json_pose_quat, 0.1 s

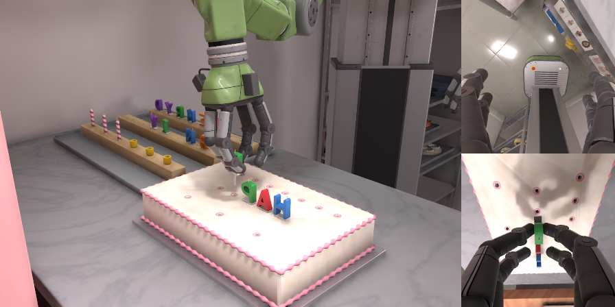R 615 -394 134, 12 12 -99, -70 72 1, 5, tips 18 -10 147, 18 11 147, -18 19 147, -18 -19 147. L 378 87 159, 0 0 -100, 0 -100 0, 126, tips 18 74 147, 18 -74 147, -18 -74 147, -18 74 147. Base. Camera 1308 -377 414, -93 -5 -36, -4 100 -1
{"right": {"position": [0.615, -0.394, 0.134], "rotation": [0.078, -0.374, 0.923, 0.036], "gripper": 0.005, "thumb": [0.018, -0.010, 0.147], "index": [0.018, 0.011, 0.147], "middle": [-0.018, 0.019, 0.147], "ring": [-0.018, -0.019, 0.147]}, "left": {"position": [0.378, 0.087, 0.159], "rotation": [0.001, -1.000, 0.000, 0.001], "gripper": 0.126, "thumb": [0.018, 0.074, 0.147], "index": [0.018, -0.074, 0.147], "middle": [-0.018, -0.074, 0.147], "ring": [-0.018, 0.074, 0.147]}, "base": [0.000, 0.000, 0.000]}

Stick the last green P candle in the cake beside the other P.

{"right": {"position": [0.615, -0.394, 0.129], "rotation": [0.077, -0.373, 0.923, 0.046], "gripper": 0.000, "thumb": [0.018, -0.002, 0.144], "index": [0.018, 0.001, 0.143]}, "left": {"rotation": [0.000, -1.000, 0.000, 0.000]}}
